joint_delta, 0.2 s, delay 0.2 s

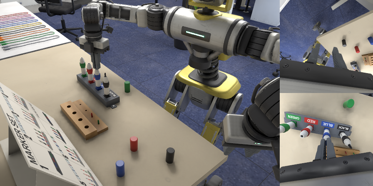R joints 84 78 -71 126 -84 101 34, 334 -312 145, 0 0 -100, -25 97 0, 4. L joints 111 51 -104 71 -59 109 58, 453 322 210, -31 -22 -92, 58 -82 0, 35. Torso joints 346. Base. Camera 854 387 601, -62 -54 -57, -66 75 1

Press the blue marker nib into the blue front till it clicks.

R495501497501495494499512 L500500500500500500500500 B500500500
